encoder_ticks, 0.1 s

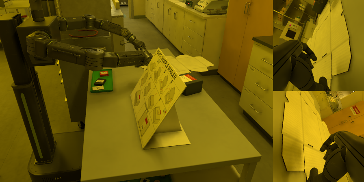R joints 80 29 -90 56 111 -29 -57, 724 -128 45, 42 4 -91, 43 87 24, 25, tips 13 13 91, 13 65 91, 5 37 62, -8 34 56, -17 33 50. L joints 85 46 -102 72 120 -23 -59, 683 220 44, 42 -2 -91, -49 84 -25, 25, tips 13 -14 91, 13 -65 91, 5 -37 62, -8 -34 55, -18 -32 50. Torso joints 689. Base. Camera 404 -1365 621, 12 86 -49, 99 -15 -2
2954,2379,1021,2689,3316,1713,1396,25,13,13,91,13,65,91,5,37,62,-8,34,56,-17,33,50,3018,2570,891,2869,3409,1788,1381,25,13,-14,91,13,-65,91,5,-37,62,-8,-34,55,-18,-32,50,689,0,0,2048

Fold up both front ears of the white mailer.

2929,2367,1038,2659,3329,1715,1357,25,13,14,90,13,66,91,5,37,63,-8,34,56,-17,33,50,2997,2556,891,2851,3427,1802,1355,25,13,-13,91,13,-66,91,5,-37,63,-9,-34,56,-18,-32,50,691,0,0,2048
